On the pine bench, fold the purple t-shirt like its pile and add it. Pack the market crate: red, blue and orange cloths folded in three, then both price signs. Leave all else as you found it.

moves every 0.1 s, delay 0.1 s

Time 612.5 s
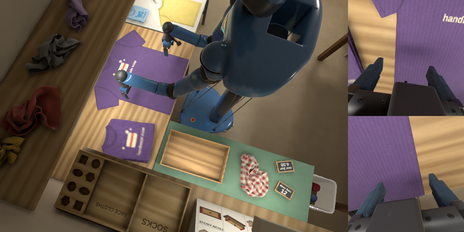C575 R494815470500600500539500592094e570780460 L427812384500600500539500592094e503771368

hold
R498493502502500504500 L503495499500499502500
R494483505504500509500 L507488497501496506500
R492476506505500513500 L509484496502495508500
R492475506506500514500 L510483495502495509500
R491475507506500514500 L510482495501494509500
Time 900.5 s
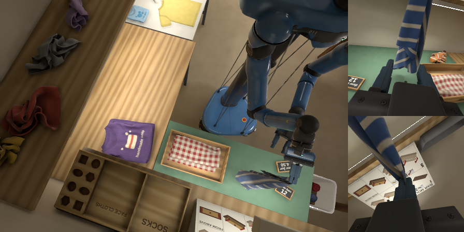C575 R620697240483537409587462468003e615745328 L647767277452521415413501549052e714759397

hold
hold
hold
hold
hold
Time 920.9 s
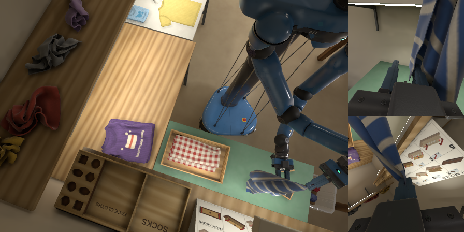C575 R634697235420537452534462414003e641720316 L649769233492507401401513509032e693761360

hold
hold
hold
hold
hold
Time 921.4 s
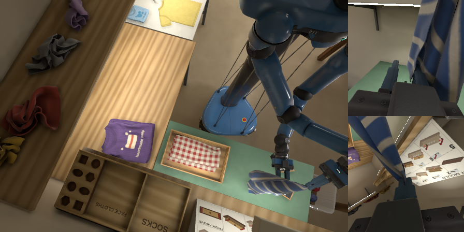C575 R634697235420537452534462414003e641720316 L649769233492507401401513509032e693761360

hold
hold
hold
hold
hold
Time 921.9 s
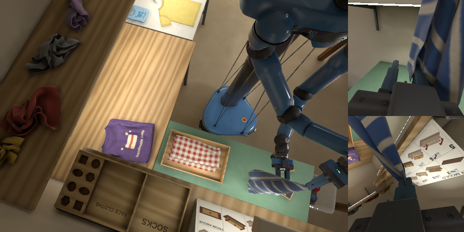C575 R634697235420537452534462414003e641720316 L649769233492507401401513509032e693761360

hold
hold
hold
hold
hold
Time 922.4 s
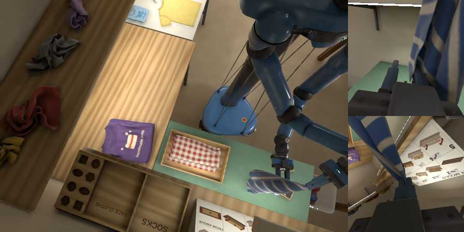C575 R634697235420537452534462414003e641720316 L649769233492507401401513509032e693761360

hold
L498500498500500500496
L497501495500500500490
L496501494
L496500495500500500483
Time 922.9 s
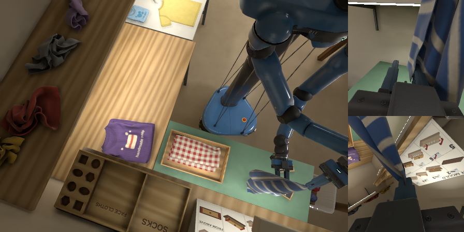C575 R634697235420537452534462414003e641720316 L648769231492507401401513509032e692760358

L496500497
L497501499500500500489
L498500501
L498499501500500500495
L498500501
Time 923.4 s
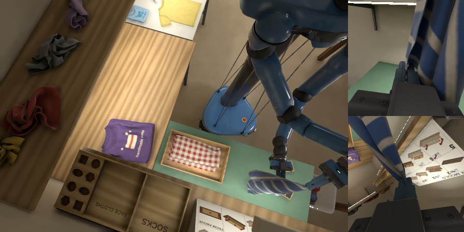C575 R634697235420537452534462414003e641720316 L646769230492507401401513509006e691760357

L498500500
hold
hold
hold
hold
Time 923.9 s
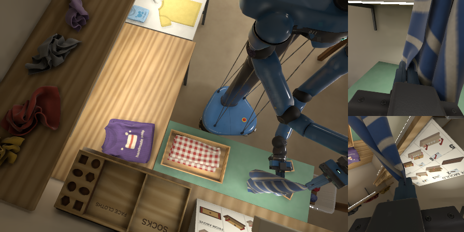C575 R634697235420537452534462414003e641720316 L646770230492507401401513509006e691760357

hold
hold
hold
hold
hold
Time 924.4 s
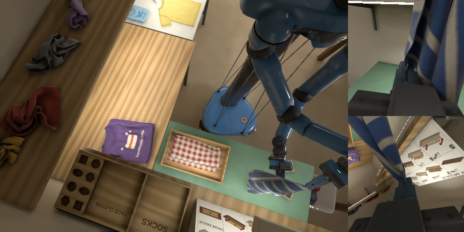C575 R634697235420537452534462414003e641720316 L646770230492507401401513509006e691760357

hold
hold
hold
hold
hold
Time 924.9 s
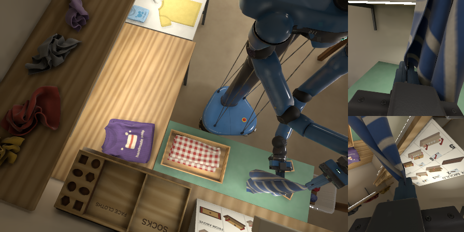C575 R634697235420537452534462414003e641720316 L646770230492507401401513509006e691760357

hold
hold
hold
hold
R497500501498498496500 L509493502501501494500
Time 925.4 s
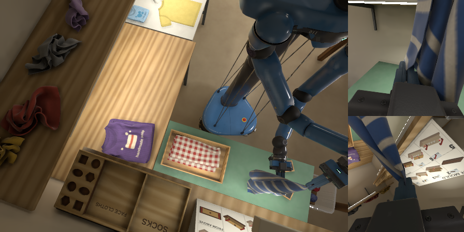C575 R634697235420537452534462414003e641720316 L646770230492507401401513509006e691760357

R495500503496496492500 L519486503502503489500
R494500504495496491500 L524484504502503487500
R494500504495496492500 L524484505502503486500
R494500503496496492500 L523483504502502487500
R495500502496496491500 L521482502502501486500
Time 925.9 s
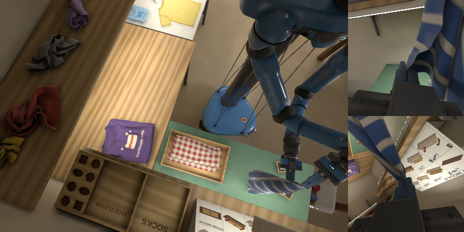C575 R631697236431545443534450420003e637725318 L657761232489513402408535515006e696761362

R493501502496496491500 L520483502503502486500
R493501502496496491500 L520482503502502486500
R493500503496496491500 L518481504502503487500
R493500503495496492500 L518480504502503487500
R494500503495496492500 L518480504502503487500
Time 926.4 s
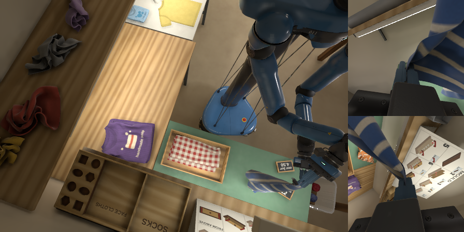C575 R627698237444550434530438427003e633730319 L668751234487521403420556522006e699762364

R495500503496496491500 L516480503502502486500
R494500503496496491500 L515478503502503486500
R493501502496496491500 L514478503503503487500
R493501502495496491500 L513478503502503487500
R493501503495496492500 L513477504502503487500
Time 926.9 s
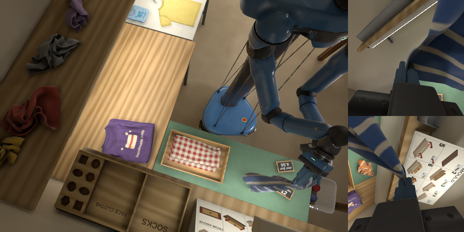C575 R624698239458553426524428435003e627734320 L676740235488528405438573529006e699761360

R494500503496496492500 L512476504502503487500
R494500503496496491500 L512476504503502487500
R494501503495496491500 L512474504502502487500
R494501502495496491500 L510474503502503487500
R494500502496496491500 L509474503502502487500
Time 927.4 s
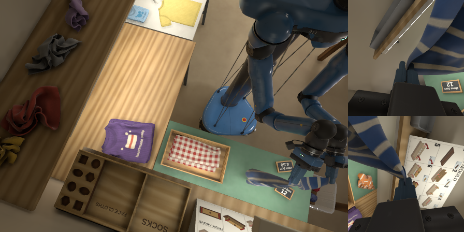C575 R621699240473552419516419443003e620739322 L683726237492534406460585534006e698759351

R493500502496495491500 L506474504503503487500
R493501503496495492500 L506473505503503487500
R493500503495496492500 L504471505503503487500
R494500503495496491500 L503470505503503487500
R494500503496496491500 L502470504503503487500
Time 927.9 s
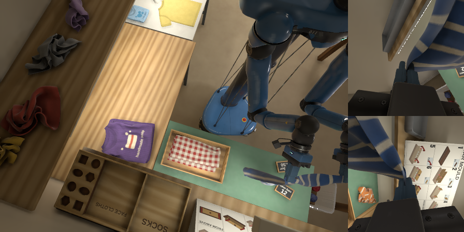C575 R617699241489548413507413451003e613743325 L686711240495541409484590541006e696754337

R493501502496496491500 L502469504502503487500
R494501502496496492500 L502472504502502488500
R497500502497497495500 L501482502502501492500
R499499501
hold
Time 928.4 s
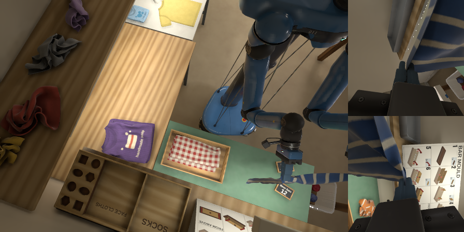C575 R615700242499544410499410456003e607747327 L686699241499544410501590544006e693747325

hold
hold
hold
hold
L499499501499500500500
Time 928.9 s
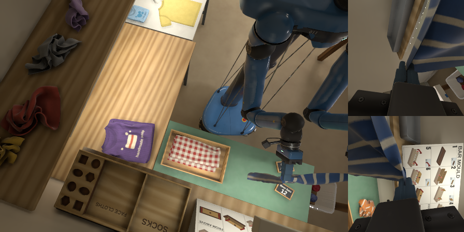C575 R615700242499544410500410456003e607747327 L687700241499544410501590544006e693747325

hold
hold
hold
hold
hold
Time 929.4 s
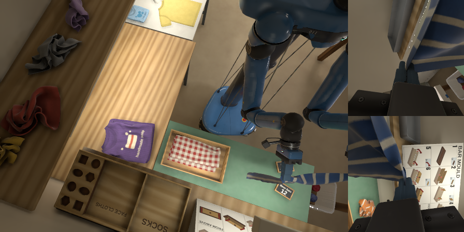C575 R615700242499544410500410456003e607747327 L687699241499544410501590544006e693747325

L500500500
hold
hold
hold
hold
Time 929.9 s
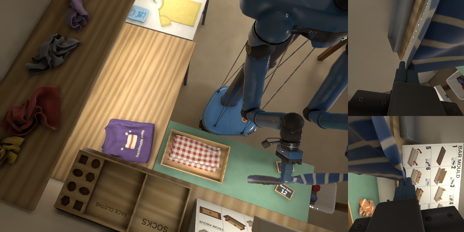C575 R615700242499544410500410456003e607747327 L687699241499543410501590543006e693747326

hold
hold
hold
hold
hold
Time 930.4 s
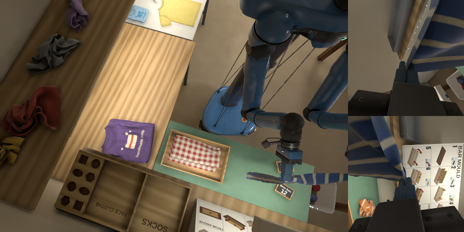C575 R615700242499544410500410456003e607747327 L687700241499544410501590544006e693747325

hold
hold
hold
hold
hold
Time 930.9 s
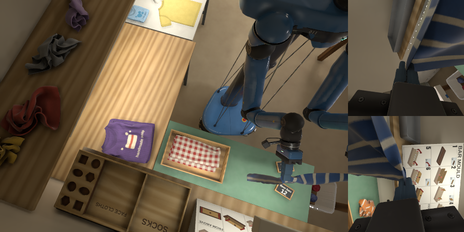C575 R615700242499544410500410456003e607747327 L687700241499544410501590544006e693747325

hold
hold
hold
hold
hold
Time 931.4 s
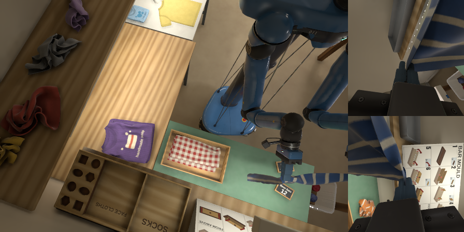C575 R615700242499544410500410456003e607747327 L687700241500543410501590543006e693747326

hold
hold
hold
hold
hold
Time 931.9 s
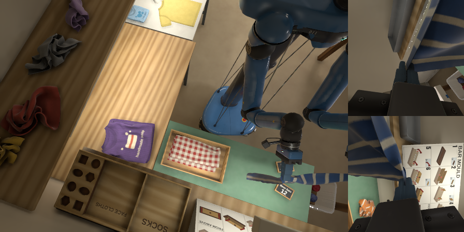C575 R615700242499544410500410456003e607747327 L687700241499544410501590544006e693747325

hold
hold
L500499500499500500500
hold
hold
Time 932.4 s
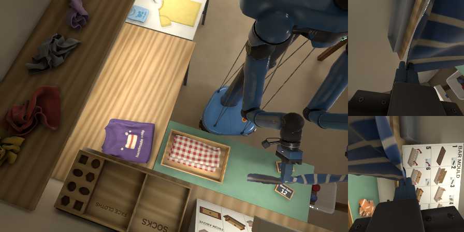C575 R615700242499544410500410456003e607747327 L687700241499544410501590544006e693747326

hold
hold
hold
hold
L500500501501500500500
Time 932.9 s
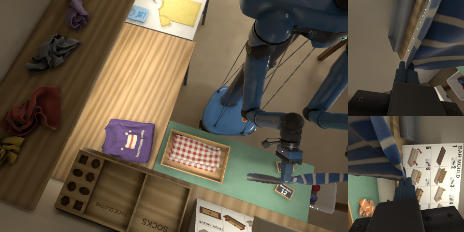C575 R615700242499544410500410456003e607747327 L687699241499543410501590543006e693747326

hold
hold
L500499500
hold
hold
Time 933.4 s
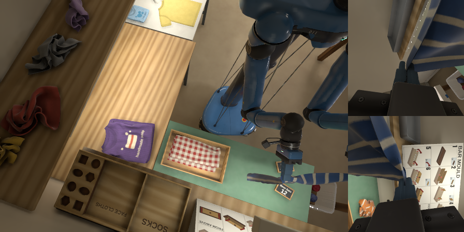C575 R615700242499544410500410456003e607747327 L687699241499543410501590543006e693747325

hold
hold
hold
hold
hold
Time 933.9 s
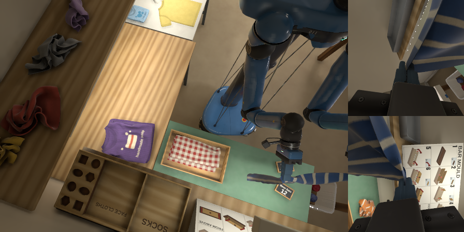C575 R615700242499544410500410456003e607747327 L687699241499544410501590544006e693747325

hold
hold
hold
hold
hold
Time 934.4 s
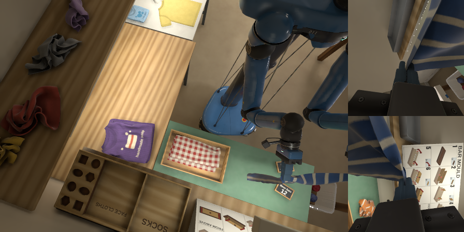C575 R615700242499544410500410456003e607747327 L687699241499544410501590544006e693747325

hold
hold
hold
hold
hold
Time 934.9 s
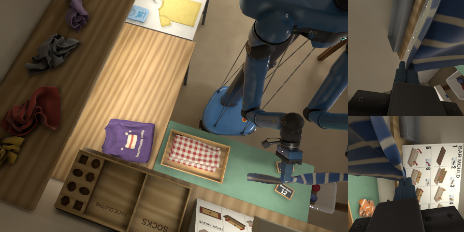C575 R615700242499544410500410456003e607747327 L687699241499544410501590544006e693747325

hold
hold
hold
hold
hold
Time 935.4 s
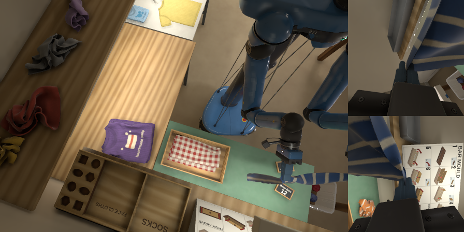C575 R615700242499544410500410456003e607747327 L687699241499544410501590544006e693747325

hold
hold
hold
hold
hold
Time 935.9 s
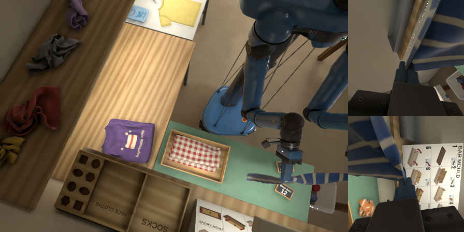C575 R615700242499544410500410456003e607747327 L687699241499544410501590544006e693747325

hold
hold
hold
hold
hold
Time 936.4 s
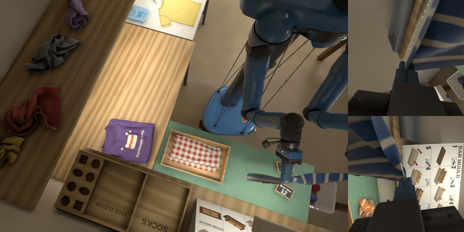C575 R615700242499544410500410456003e607747327 L687700241499544410501590544006e693747325

hold
hold
hold
hold
hold
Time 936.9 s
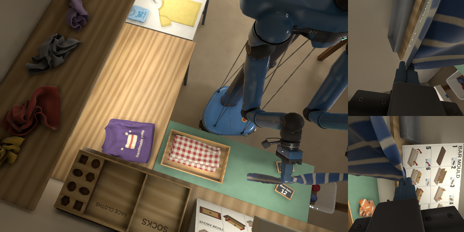C575 R615700242499544410500410456003e607747327 L687699241499544410501590544006e693747325

hold
L500500501
hold
hold
hold
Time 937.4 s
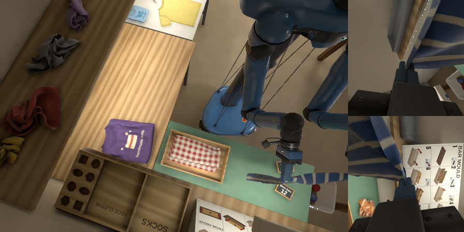C575 R615700242499544410500410456003e607747327 L687699241499544410501590544006e693747325

hold
R499499500 L501498500499500500506
R498498500 L502497500
R498497500 L503498500
R498497500 L503497500
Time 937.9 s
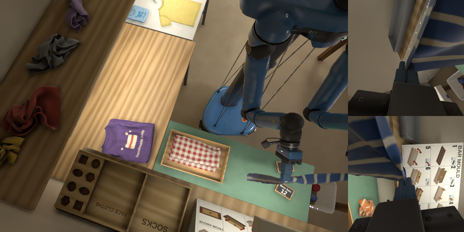C575 R614699242499544410500410456003e607746327 L687699241499543410501590543006e693747325

R499498500500501500500 L502498500500501500506
hold
R500499501
hold
hold
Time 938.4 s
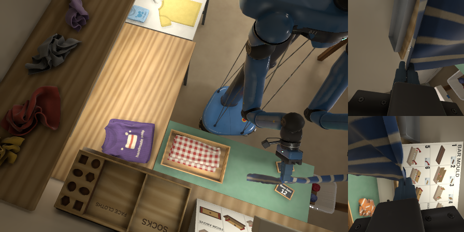C575 R614699242498544410499410456003e607746326 L688698241498543410501590543006e694747325

hold
hold
hold
L500499500
hold
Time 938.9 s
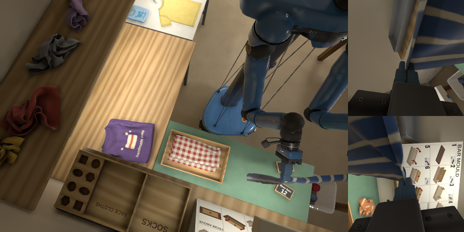C575 R614699242498544410499410456003e607746326 L688698241498543410501590543007e694746325

hold
B499497498
B499490494
B498481488
B496472482
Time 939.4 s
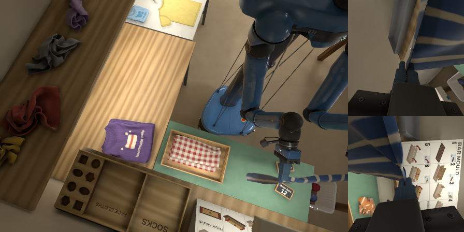C575 R609698243496544410499410456003e602746328 L683699241496543410501590543007e688746324

B494463477
B494456473
R494499502 B493452469
B492449467
B492447467
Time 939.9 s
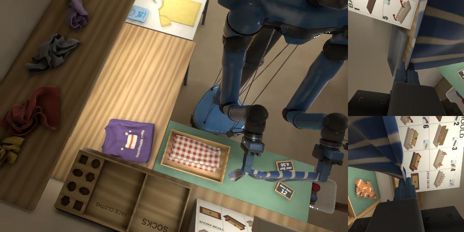C575 R566699253487544411494410457003e571746338 L639698243487543411507590543007e656746325

B492448467
B492450467
B493454470
B495459474
B496466478
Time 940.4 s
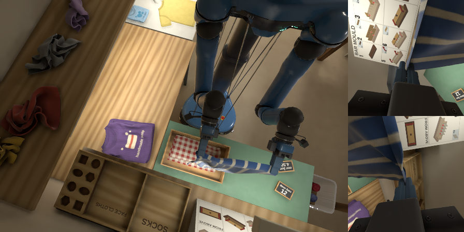C575 R523699269477544413488410458003e538746352 L595698251477543413512590542007e622746330

B496475483
B497484490
B499493496
hold
hold
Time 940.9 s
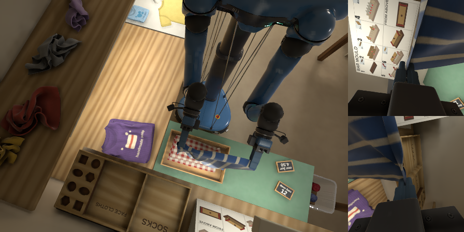C575 R512698275474544414487410458003e529746358 L582698254474543414513590541007e612746332

hold
hold
hold
hold
hold
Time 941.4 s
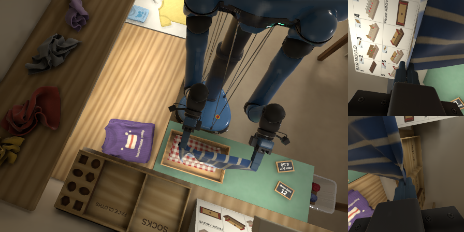C575 R512699275474544414487410458003e529746358 L583698254474543414513590541007e612746332

hold
hold
hold
hold
hold
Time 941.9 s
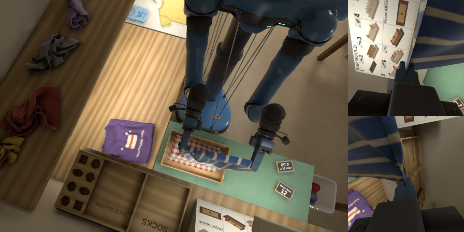C575 R513698274474544414487410458003e529746358 L583698253474543414513590541007e612746332

hold
hold
hold
hold
hold
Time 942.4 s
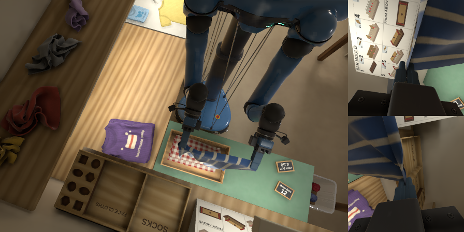C575 R512698275474544414487410458003e529746358 L583698253474543414513590541007e612746332

hold
hold
hold
hold
hold
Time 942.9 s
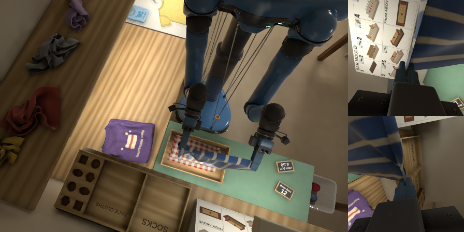C575 R512698275474544414487410458003e529746358 L583698253474543414513590541007e612746332

hold
hold
hold
hold
hold
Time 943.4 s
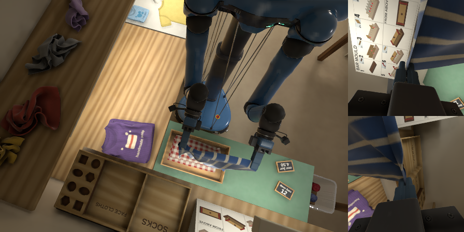C575 R512698275474544414487410458003e529746358 L583698253474543414513590541007e612746332

hold
hold
hold
hold
hold
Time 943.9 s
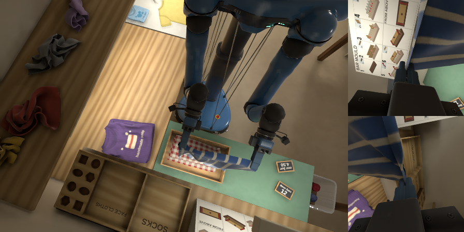C575 R512698275474544414487410458003e529746358 L583698253474543414513590541007e612746332

hold
hold
hold
hold
hold
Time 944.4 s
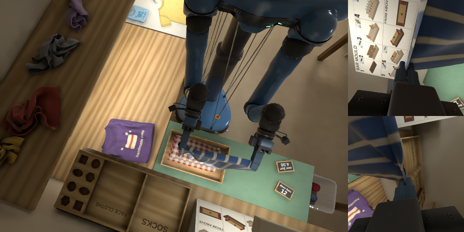C575 R512698275474544414487410458003e529746358 L583698253474543414513590541007e612746332

hold
hold
hold
hold
hold
